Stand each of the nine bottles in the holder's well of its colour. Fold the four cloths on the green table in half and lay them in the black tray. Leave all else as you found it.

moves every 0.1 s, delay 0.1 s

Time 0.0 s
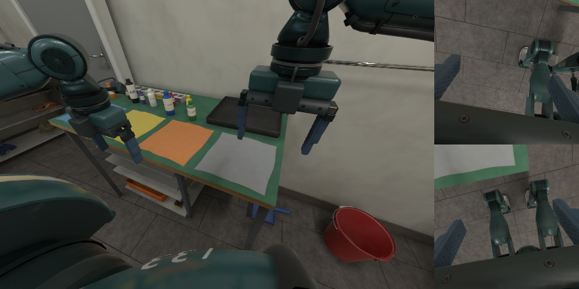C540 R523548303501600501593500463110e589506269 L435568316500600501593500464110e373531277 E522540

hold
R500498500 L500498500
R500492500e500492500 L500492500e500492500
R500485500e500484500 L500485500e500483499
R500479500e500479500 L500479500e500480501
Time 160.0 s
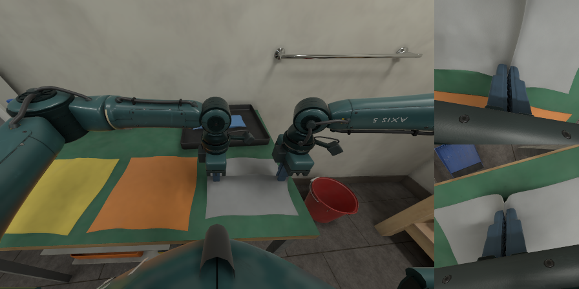C541 R545593316499600500501500400002e611521282 L497593315500600500502500400003e421536307 E500541

R500474500e500487494 L500473501
R500473500e500490495 L500473500
R500472501e499490495 L500473500
R499472502 L499473501
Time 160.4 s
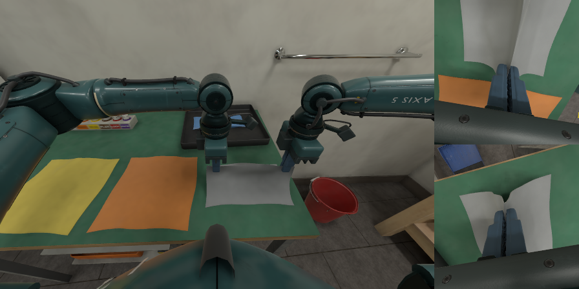C541 R545583315500600500502500400002e611517280 L497583315500600500502500400003e422531307 E500541

R498473503 L499473503e501484497
R498475505 L498474506
R497475508500501500500 L497475508500501500500
R496477512 L496477511
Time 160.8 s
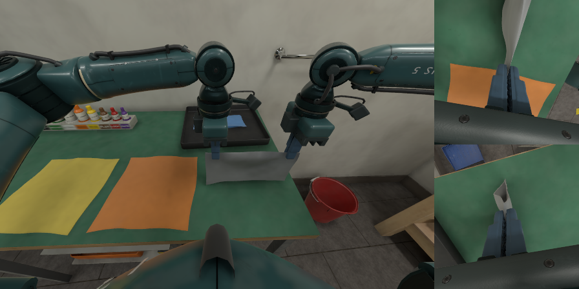C541 R545571317500600500501500400002e610512279 L496570316500600500502500400003e422524306 E500541

R495480515501500500500 L494480515501500500500
R494484519502500500500 L493484519503499500500
R493488523504499500500 L493488522504499501500
R492492526506499500500 L492492525505500501500
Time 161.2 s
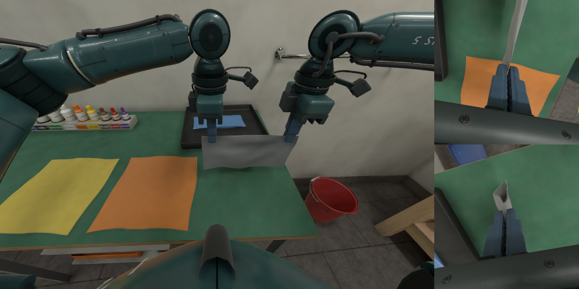C541 R542561323500600502501502400002e606509281 L494561322500600502501502400003e421521304 E500541

R493496528507499500500e488495509 L492495527506500500500
R492499531508499500500e488496509 L491498529508499500500
R492500532508499500500e488499510 L491500530509499501500
R492501532509499500500e488501510 L491501531509499501500
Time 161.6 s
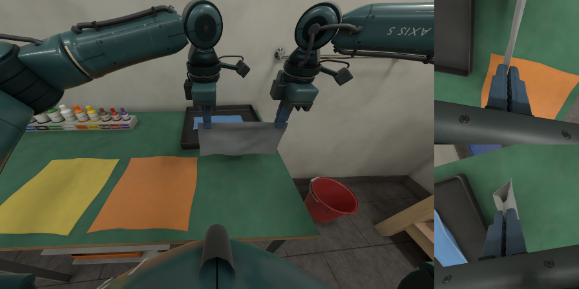C541 R539559335499599511503511401002e600508285 L490559334500599510502510401003e421520304 E500541

R492501532509499501500e489501509 L491501531509499500500
R492501532509499501500 L491501530509499500500
R492500533509500500500 L492501530509499500500e498499499
R492501532509499500500 L491501531509499501500e499499499
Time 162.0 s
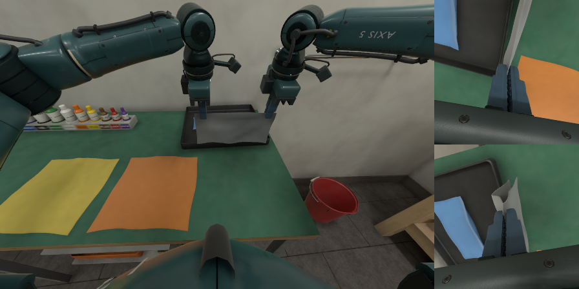C541 R535559349498597523504523403002e595508290 L487559347499597523504523403003e420521304 E500541

R492501532509499500500 L491500531509499501500e499501500
R492500533509499500500 L491501530508499500500e500502501
R492500532509499500500 L491501530508499500500
R492501532509499500500 L491501530509499500500
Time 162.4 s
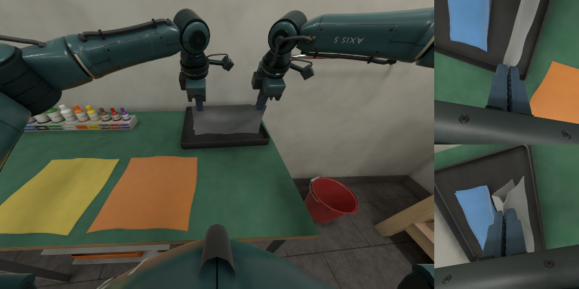C541 R531559364497593535505535407002e589509294 L483559361498594535505535407003e420521304 E500541

R493501532509499500500 L491500530509499501500
R493500532509499500500 L491500530509499501500
R493500532509500500500 L491500530509499501500
R493501531509500500500 L492501529509499500500
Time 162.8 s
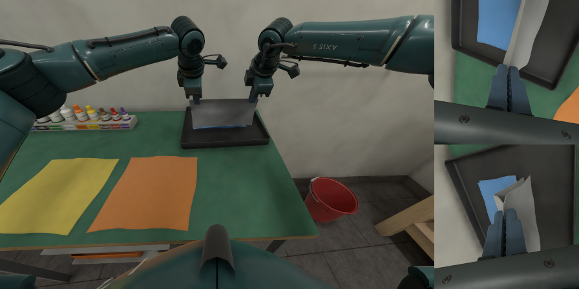C541 R527559378496588547506547412002e582512299 L479559374497588547506547412003e420522305 E500541

R495502529509499500500 L493502528508499500500
R497503528509499500500 L494503527508499501500e506501502
R498504527508500501500 L495503526508499501500
R498504525507500501500 L496503524508500500500
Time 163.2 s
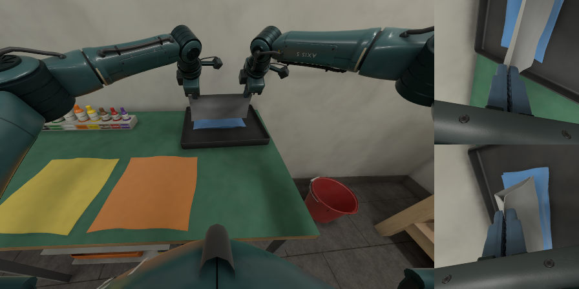C541 R524560391495582558507558419002e576515302 L476560387495582557506557418003e422524306 E500541

R499505524507500500500 L497505523507500500500
R500505523507501500500 L497506523507499501500
R501506523507501500500 L498506523507499501500
R501506523507500500500 L498505522507500501500
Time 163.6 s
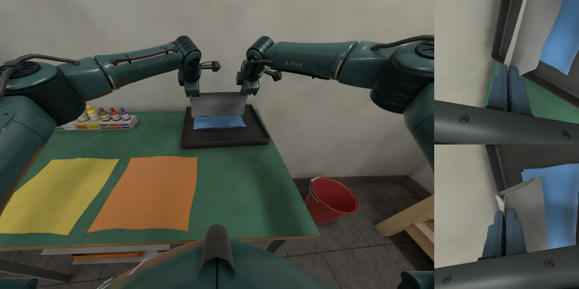C541 R522562401494575565506566425002e571520305 L475562397495576565506566425003e426527307 E500541

R501506523507500500500 L498506522506500501500
R501505523507501500500 L498506523507500500500
R501505522507501500500 L497505522507500500500
R501505520506500500500 L497505520506499501500
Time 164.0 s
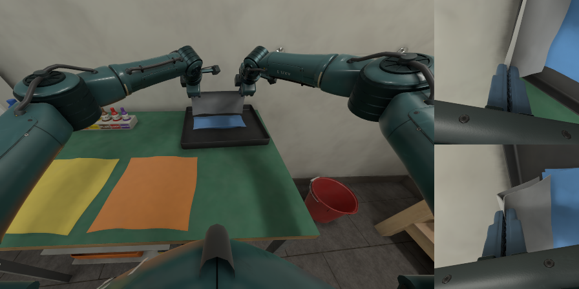C541 R522564411494569573506573432002e565525308 L474564407495569572506573431003e430531308 E500541

R502504519506500500500 L498504519506499501500
R502504516505501500500 L499504515505500500500
R501503513504501500500 L497503512504500500500
R502501509 L498502508
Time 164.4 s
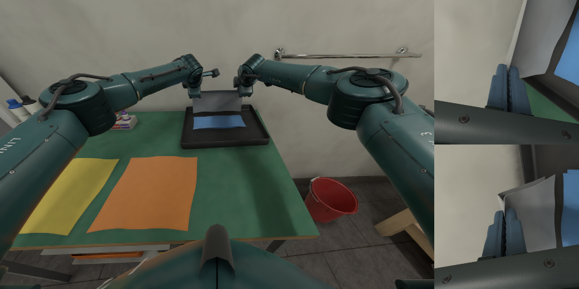C541 R521566419493562578506578438002e559530309 L474566415494563578505578438003e435534309 E500541

R503501505502501500500 L499502505501499500500
hold
L499500501
hold
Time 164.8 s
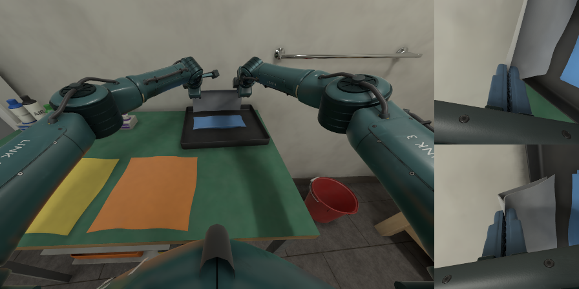C541 R521567422493560580505580440002e557532310 L474567418494561579505579439003e438536309 E500541

hold
hold
hold
hold
